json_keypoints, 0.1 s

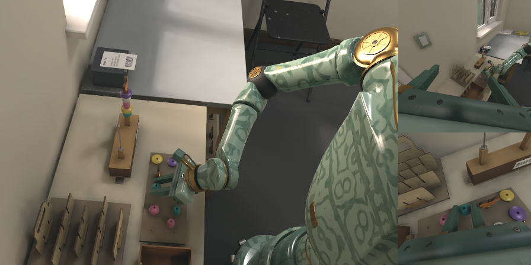R 523 -114 51, 74 -12 -66, -15 -99 1, 25. L 375 286 487, 63 -70 -34, -78 -53 -34, 110. Camera 497 376 953, -7 -61 -79, -99 -4 12
{"right": {"points": [433.7, -100.5, 130.5, 525.8, -92.0, 50.8, 519.2, -136.9, 51.3]}, "left": {"points": [300.1, 370.5, 527.7, 324.7, 251.7, 465.2, 425.8, 320.6, 509.2]}}

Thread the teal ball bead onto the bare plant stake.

{"right": {"points": [438.6, -111.5, 171.7, 530.4, -104.4, 92.1, 525.3, -143.6, 92.6]}, "left": {"points": [299.8, 370.6, 527.8, 324.4, 251.8, 465.3, 425.5, 320.7, 509.3]}}
